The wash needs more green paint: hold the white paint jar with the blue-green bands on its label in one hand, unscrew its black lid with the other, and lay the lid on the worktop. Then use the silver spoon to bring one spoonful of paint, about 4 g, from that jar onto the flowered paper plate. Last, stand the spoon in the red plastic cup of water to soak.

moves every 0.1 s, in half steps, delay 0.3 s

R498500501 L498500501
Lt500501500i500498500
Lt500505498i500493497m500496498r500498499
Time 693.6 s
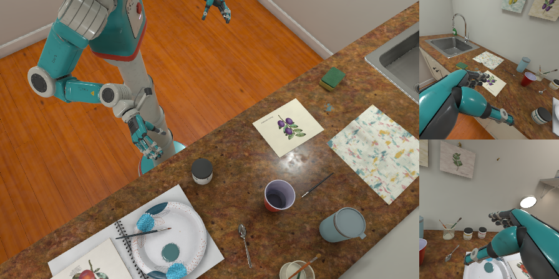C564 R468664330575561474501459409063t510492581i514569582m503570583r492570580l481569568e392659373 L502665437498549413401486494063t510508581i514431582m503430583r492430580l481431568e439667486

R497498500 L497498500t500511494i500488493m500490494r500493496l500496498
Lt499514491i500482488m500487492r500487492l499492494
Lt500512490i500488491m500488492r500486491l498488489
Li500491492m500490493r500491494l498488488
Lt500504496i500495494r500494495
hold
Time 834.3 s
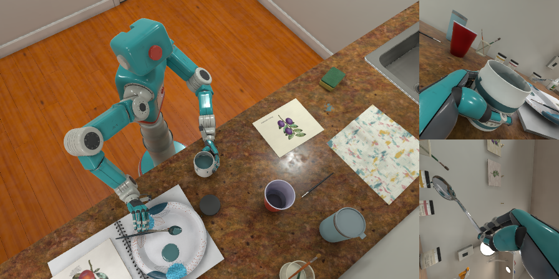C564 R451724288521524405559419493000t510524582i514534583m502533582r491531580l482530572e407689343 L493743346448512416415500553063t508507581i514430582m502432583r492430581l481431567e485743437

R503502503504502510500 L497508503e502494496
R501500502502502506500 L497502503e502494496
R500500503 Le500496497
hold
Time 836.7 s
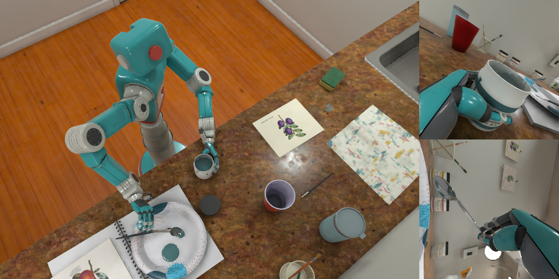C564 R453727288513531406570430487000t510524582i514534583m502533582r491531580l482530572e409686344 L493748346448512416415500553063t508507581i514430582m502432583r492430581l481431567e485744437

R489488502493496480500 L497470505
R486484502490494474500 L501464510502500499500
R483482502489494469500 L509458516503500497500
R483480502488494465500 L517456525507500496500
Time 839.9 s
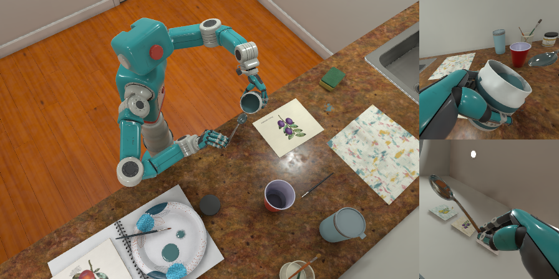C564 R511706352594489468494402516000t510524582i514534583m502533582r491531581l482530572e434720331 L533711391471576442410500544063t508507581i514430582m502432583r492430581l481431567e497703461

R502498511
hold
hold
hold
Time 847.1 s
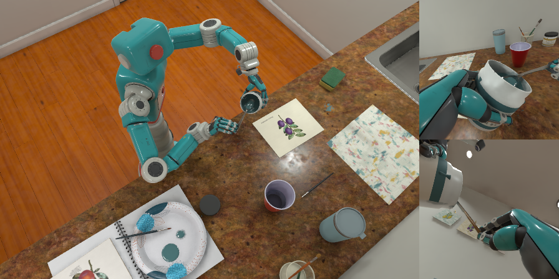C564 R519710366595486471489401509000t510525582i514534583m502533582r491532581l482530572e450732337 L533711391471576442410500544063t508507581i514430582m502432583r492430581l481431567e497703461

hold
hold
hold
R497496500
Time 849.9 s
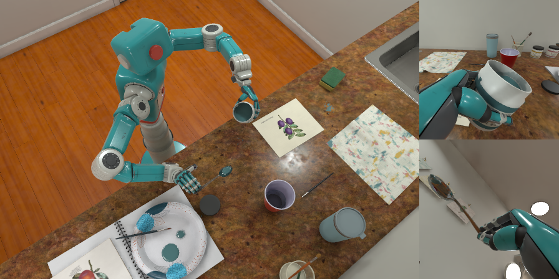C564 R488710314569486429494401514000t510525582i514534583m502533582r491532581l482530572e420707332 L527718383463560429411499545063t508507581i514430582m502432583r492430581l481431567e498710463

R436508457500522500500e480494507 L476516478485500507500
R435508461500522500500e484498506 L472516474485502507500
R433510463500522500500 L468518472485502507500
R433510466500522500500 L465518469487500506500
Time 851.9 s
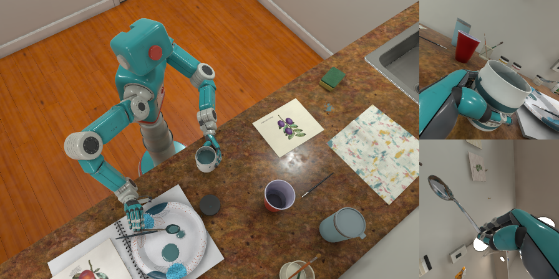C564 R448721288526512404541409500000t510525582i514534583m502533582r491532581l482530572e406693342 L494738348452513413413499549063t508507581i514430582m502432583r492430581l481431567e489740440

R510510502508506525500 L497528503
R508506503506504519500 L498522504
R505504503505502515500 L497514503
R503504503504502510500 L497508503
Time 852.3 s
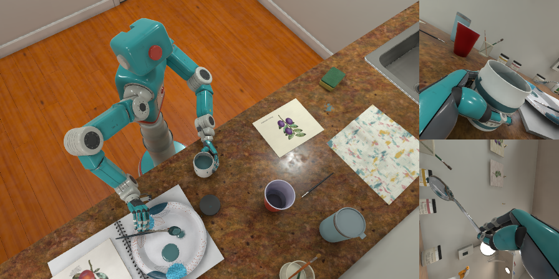C564 R451725288519524405560421492000t510525582i514534583m502533582r491532581l482530572e407689343 L493745346452512413413500549063t508507581i514430582m502432583r492430581l481431567e486743438

R501502504504502507500
L498500504
hold
hold
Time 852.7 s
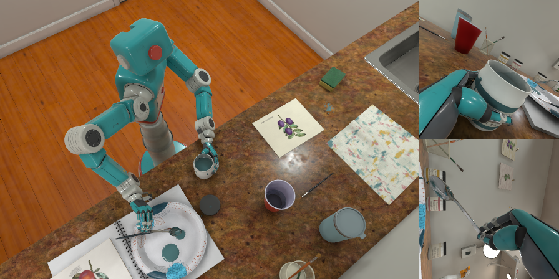C564 R452726288514529405568428488000t510525582i514534583m502533582r491532581l482530572e409687344 L493748346452512413413500549063t508507581i514430582m502432583r492430581l481431567e484744438

R498498501
hold
hold
hold
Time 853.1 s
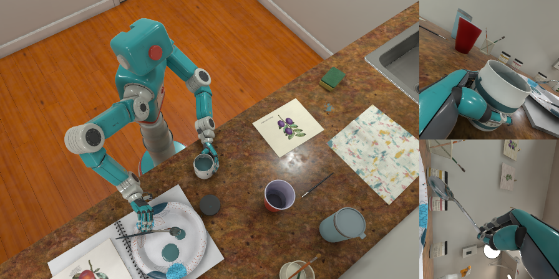C564 R452726288513530406569428487000t510525582i514534583m502533582r491532581l482530572e409687344 L493748346452512413413500549063t508507581i514430582m502432583r492430581l481431567e484745438

hold
hold
hold
hold
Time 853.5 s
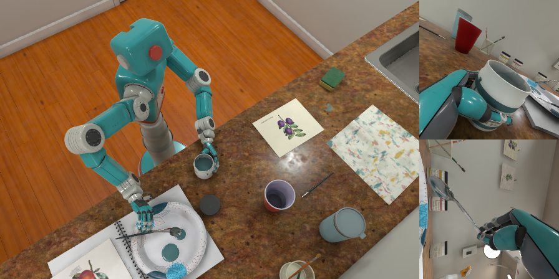C564 R452726288513530406569428487000t510525582i514534583m502533582r491532581l482530572e409687344 L493748346452512413413500549063t508507581i514430582m502432583r492430581l481431567e484745438

hold
hold
hold
hold
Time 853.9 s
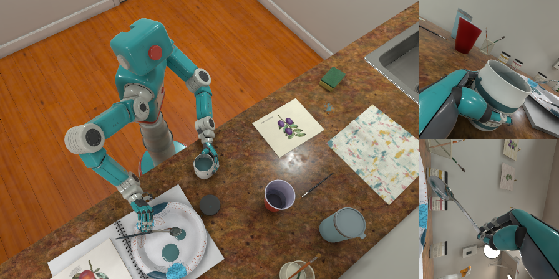C564 R452726288513530406569428487000t510525582i514534583m502533582r491532581l482530572e409687344 L493748346452512413413500549063t508507581i514430582m502432583r492430581l481431567e484745438

hold
hold
hold
hold
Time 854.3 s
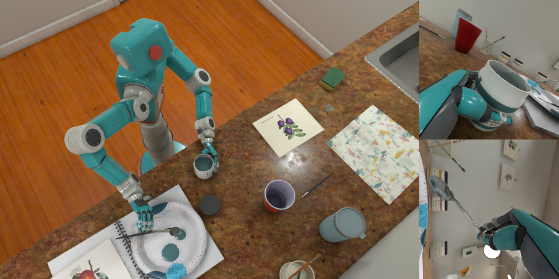C564 R452726288513530406569428487000t510525582i514534583m502533582r491532581l482530572e409687344 L493748346452512413413500549063t508507581i514430582m502432583r492430581l481431567e484745438

R507494505499498498500 Lt502472501i499515503m500509500r500503501
R517492507498496494500 Lt501500500i500501500m500501500r500500501
R530490511498492489500 Lt500502500i500498499m500498500r500498499l500498499
R543488513497488484500 Lt500504499i500496497m500496498r500496497l500496497
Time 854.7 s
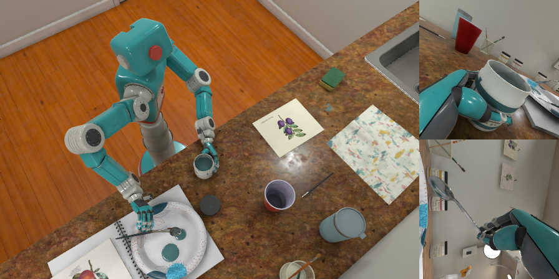C564 R453726288513530406569428487000t510525582i514534583m502533582r491532581l482530572e409687344 L493748346452512413413500549063t508507581i514430582m502432583r492430581l481431567e484745438

R561484516494484478500 Lt501507497i500489493m500489494r500491494l500492494
R574480518493480474500 Lt502515490i500483487m501481486r500485490l499490492
R582478521495478473500 Lt502515487i500486490m501485489l499492493
R585476522493478474500 Lt501509491i500493494m500491493r500492494l499494494
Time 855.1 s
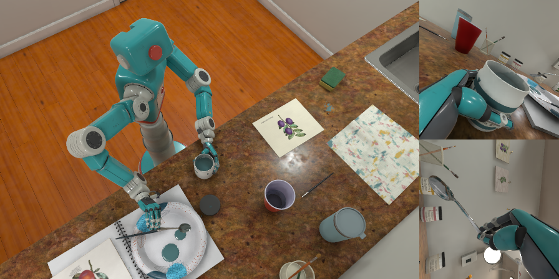C564 R461724290522526406562422493000t510525582i514534583m502533582r491532581l482530572e409689342 L493748346452512413413500549063t507511580i514428580m502429582r492428579l481429565e484744438

R582474521491478481500 Lt501502497i500499500r500496496l499497496
R578470520490476488500 Lt501500500i500500501
R575466519487476498500
R573464516485478507500 Lt499500499
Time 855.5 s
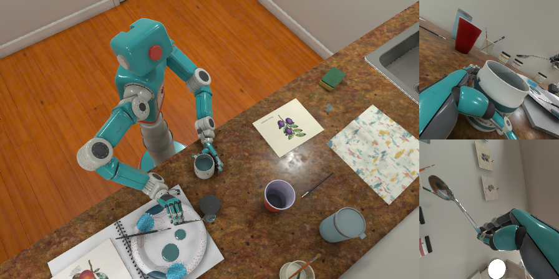C564 R479720293541516410547412505000t510525582i514534583m502533582r491532581l482530572e414697336 L493748346452512413413500549063t509525570i514413569m503412571r492414570l480419557e484744438

R570460516482478516500 L499496508t500500499
R567458516480478520500 L504494517
R567458516480480523500 L511492528
R567458516480480526500 L517488538l500499498
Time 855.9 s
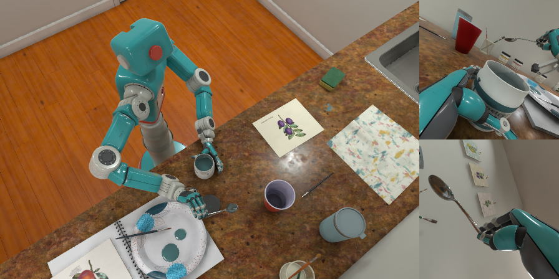C564 R496712297555509417545413521000t510525582i514534583m502533582r491532581l482530572e419704333 L493748346452512413413500549063t510525570i514413570m502412571r491412568l480418556e484745438

R565460517480480526500 L521480551504498499500
R564464516480480523500 L521472561509496495500
R565472517481482521500 L519462568515492493500
R567478522483482520500 L518454572522488489500e535446562
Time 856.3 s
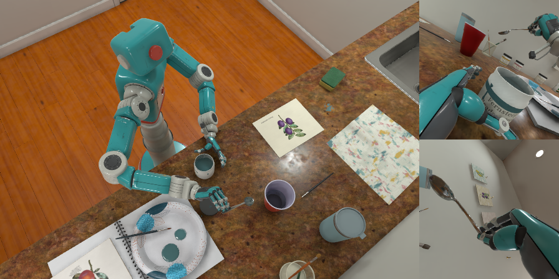C564 R511704299566507425555427541000t510525582i514534583m502533582r491532581l482530572e425710331 L496746352452512413412500548063t510525569i514413570m502412571r491412568l480418556e487744443

R567480529482482516500 L512450569526486488500
R563488527483484514500 L506452561526488488500
R552496523486486512500 L502464546521490490500
R541498520489490509500 L501478528513494494500
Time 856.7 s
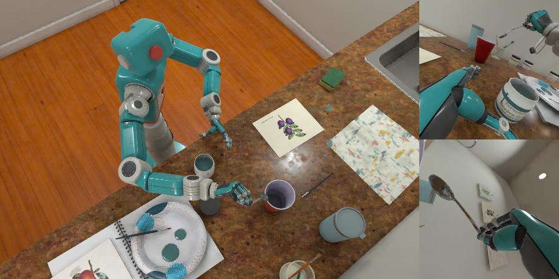C564 R526699302574509433558442557000t510525582i514534583m502533582r491532581l482530572e439719331 L501738366460527413409500542063t510525569i514413570m502412571r492412568l480418556e494737456

R526498515494494505500 L499488514506498498500
R515498511497496503500
R505498509498498501500
hold
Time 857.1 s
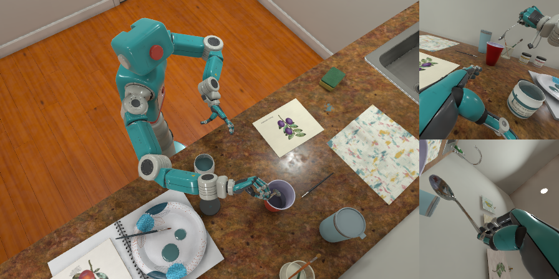C564 R538698306579509439557452567000t510525582i514534583m502533582r491532581l482530572e453720335 L502732374467540415407500536063t510525569i514413570m502412571r492412568l480417555e497726464

hold
hold
hold
hold
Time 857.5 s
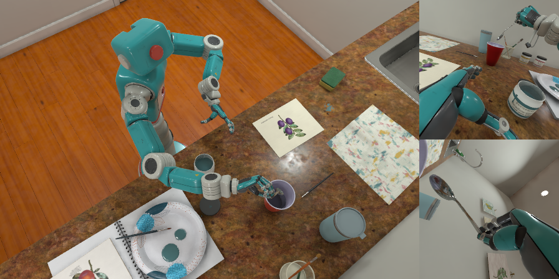C564 R540698307580509440556454568000t510525582i514534583m502533582r491532581l482530572e456720336 L502732375467541415407500536063t510525569i514413570m502412571r492412568l480417555e497726464

R494498505 L498500501
R492498507
hold
hold
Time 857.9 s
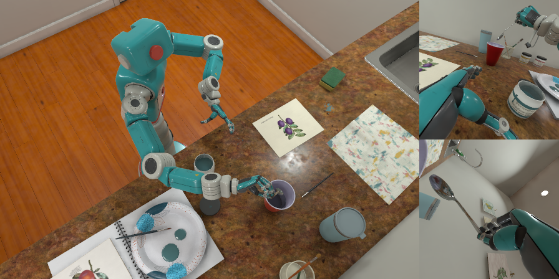C564 R540698307580509440556453568000t510525582i514534583m502533582r491532581l482530572e456720336 L502732374467540415407500536063t510525569i514413570m502412571r492412568l480417555e497726464

hold
hold
R498502507497500503500
R502508511494500505500
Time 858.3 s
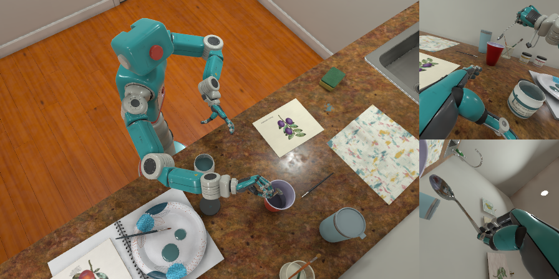C564 R539698307580509440556454568000t510525582i514534583m502533582r491532581l482530572e456720336 L503732374467540415407500536063t510525569i514413570m502412571r492412568l480417555e497726464

R507520515492500509500
R511530519488500513500
R515538524485500519500
R518544527483500520500
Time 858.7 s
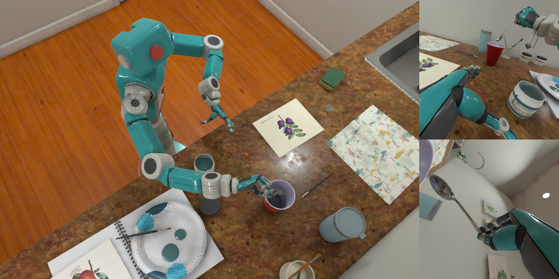C564 R540700308579510440558457569000t510525582i514534583m502533582r491532581l482530572e456720336 L503732374467540415407500536063t510525569i514413570m502412571r492412568l480417555e497726464

R519546528483500520500
R519546528483500517500
R517544525485500516500
R514542522488500516500
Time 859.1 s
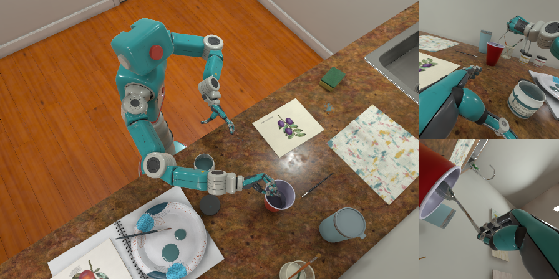C564 R544709312578514439562473573000t511525582i514534583m502533582r491531581l482530572e457720337 L503732374467540415407500536063t510525569i514413570m502412571r492412568l480417555e497726464

R511538519492500512500
R507534518494500508500
R503526516494500505500
R501518513495500504500
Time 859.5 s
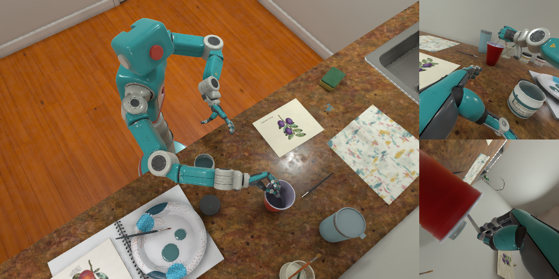C564 R549719316576517437565488575000t511525582i514534583m502533582r491531581l482530572e460721338 L503732374467540415407500536063t510525569i514413570m502412571r492412568l480417555e497726464

R498510507
R497504505
hold
hold
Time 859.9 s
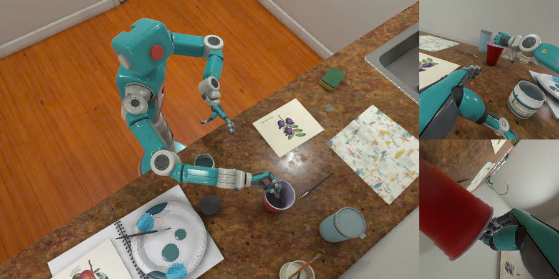C564 R550725318576517437565493576000t511525582i514534583m502533582r491531581l482530572e461723339 L503732374467540415407500536063t510525569i514413570m502412571r492412568l480417555e497726464

hold
hold
hold
hold
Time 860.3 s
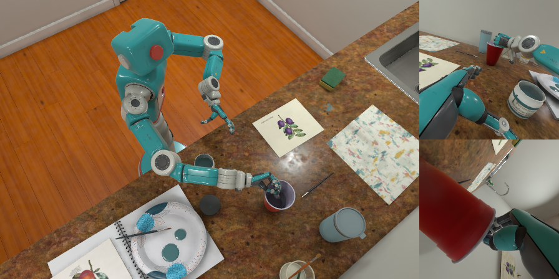C564 R551725318576517437565493576000t511525582i514534583m502533582r491531581l482530572e461723340 L503732374467540415407500536063t510525569i514413570m502412571r492412568l480417555e497726464

R494496508
hold
hold
hold
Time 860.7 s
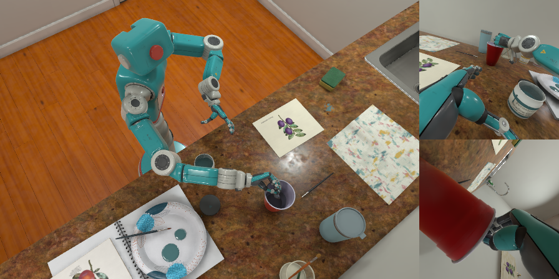C564 R551725318576517437565493576000t511525582i514534583m502533582r491531581l482530572e461723340 L503732374467540415407500536063t510525569i514413570m502412571r492412568l480417555e497726464

hold
hold
hold
Rt500505498i499497499r500499500
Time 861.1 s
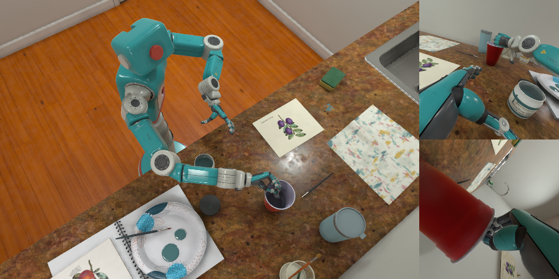C564 R550725318575517437565493576000t511525582i514534583m502533582r491531581l482530572e461723340 L503732374467540415407500536063t510525569i514413570m502412571r492412568l480417555e497726464

Rt500501500i500499500r500499500
Rt500498500i500502500m500502500r500502500l499502500
Rt500496500i500505501m500505500r500503499l500502500
Rt500490499i501514500m500512500r500513499l499511501
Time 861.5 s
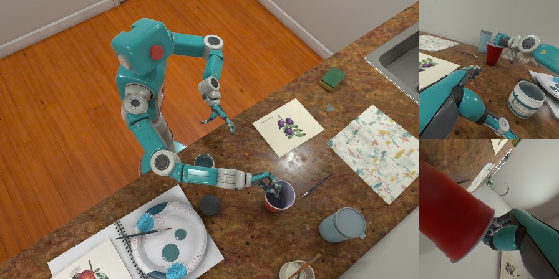C564 R550725318576517437565493576000t511524582i514534583m502533582r491532581l482530572e461723340 L503732374467540415407500536063t510525569i514413570m502412571r492412568l480417555e497726464

Rt499488500i500515500m500513501r500514500l500517500
Rt499493500i500513499r500510500l500516500
Rt500498500i499504499r501507500l500509499
Rt500501500l500504499
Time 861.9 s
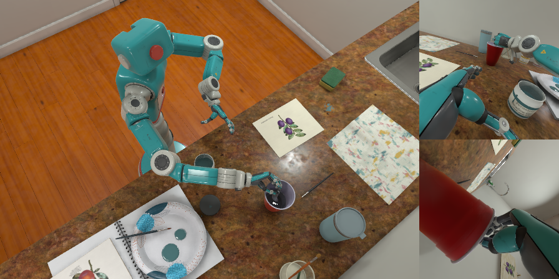C564 R550725318576517437565493576013t511518582i514541584m502540582r491539580l481536573e461723340 L503732374467540415407500536063t510525569i514413570m502412571r492412568l480417555e497726464

hold
hold
hold
hold
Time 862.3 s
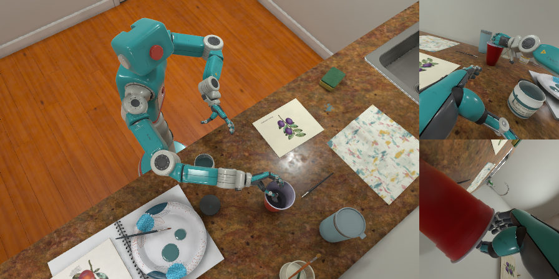C564 R550725318576517437565493576025t510513582i514548583m502547583r492548580l482549572e461723340 L503732374467540415407500536063t510525569i514413570m502412571r492412568l480417555e497726464

R491496508
R488492510
R483486514
R477482520
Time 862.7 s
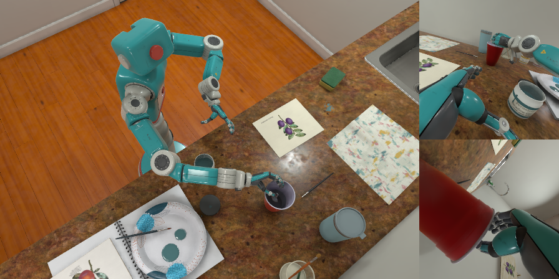C564 R550725318575517437565493576024t510514582i513548583m502548583r492548580l482549572e461723340 L503732374467540415407500536063t510525569i514413570m502412571r492412568l480417555e497726464

R471480525
R463474527
R453466528
R446458529
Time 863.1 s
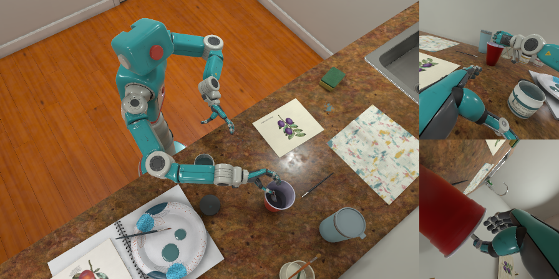C564 R547723320576517437565493576024t510514582i513548583m502548583r492548580l482549572e458721337 L503732374467540415407500536063t510525569i514413570m502412571r492412568l480417555e497726464

R440452531
R440454528
R446458526
R459466520
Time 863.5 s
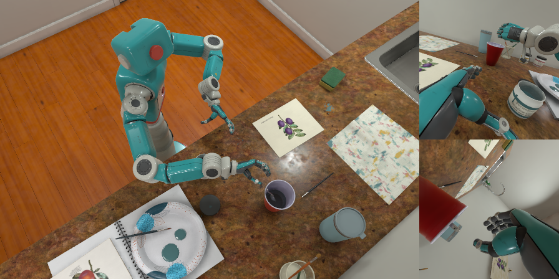C564 R537715325575517437565493576024t510514582i513548583m502548583r492548580l482549572e449720333 L503732374467540415407500536063t510525569i514413570m502412571r492412568l480417555e497726464

R472478514
R482488510
hold
hold
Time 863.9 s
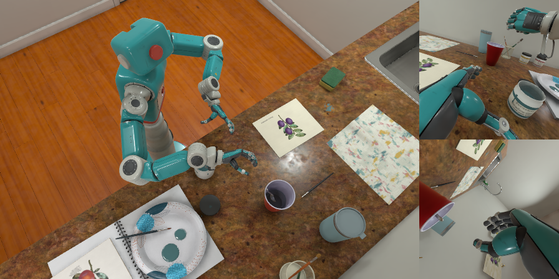C564 R528707330575517437565493576024t510514582i513548583m502548583r492548580l482549572e440717331 L502732374467540415407500536063t510525569i514413570m502412571r492412568l480417555e497726464

hold
hold
hold
R500498500
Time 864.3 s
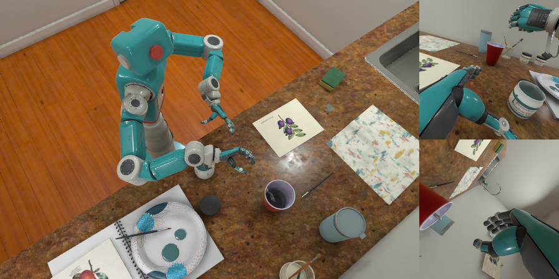C564 R526706330575517437565493576024t510514582i513548583m502548583r492548580l482549572e438716331 L503732374467540415407500536063t510525569i514413570m502412571r492412568l480417555e497726464

hold
hold
hold
hold
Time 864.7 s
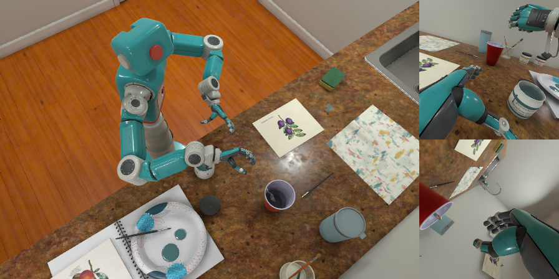C564 R526706330575517437565493576024t510514582i513548583m502548583r492548580l482549572e439716331 L503732374467540415407500536063t510525569i514413570m502412571r492412568l480417555e497726464

hold
hold
hold
hold
